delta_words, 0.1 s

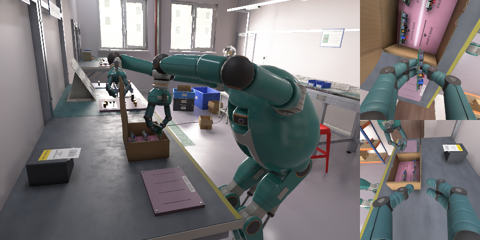R -269 246 1127, 26 57 -78, -95 -1 -32, 26, tips 0 -22 145, 12 21 146, -12 21 146. L -73 318 873, -7 99 -15, 87 13 47, 5, tips 0 12 145, 12 -11 146, -12 -11 147. Base. Camera 440, 1 31 95, 100 -4 0

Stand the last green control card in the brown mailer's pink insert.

R right 0 open 1t500500500i500500500m500500500 L left 7 down 11 away 45 tipnear 1 cw 9 tipright 1 close 5t500488494i500509496m500510496 B500500500
